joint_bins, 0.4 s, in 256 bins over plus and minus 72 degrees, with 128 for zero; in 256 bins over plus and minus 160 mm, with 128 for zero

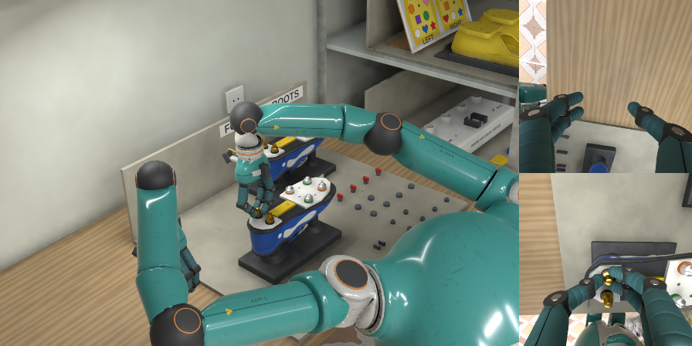R joints 151 6 -84 40 -65 101 -43, 483 186 172, 2 -5 -100, 34 -94 5, 5, tips 0 -10 144, 12 12 146, -12 12 146. L joints 141 122 -83 114 -68 112 49, 350 458 177, 0 -1 -100, 91 41 0, 62, tips 0 40 145, 12 -39 146, -12 -39 147. Torso joints 332. Base. Camera -741 850 1076, 76 -42 -50, -51 -86 -5

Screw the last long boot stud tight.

128 128 129 128 127 128 120 22 128 112 135 128 142 133 128 142 133 128 128 128 128 128 128 128 127 128 128 128 128 128 128 128 128 128 128 128 128 128
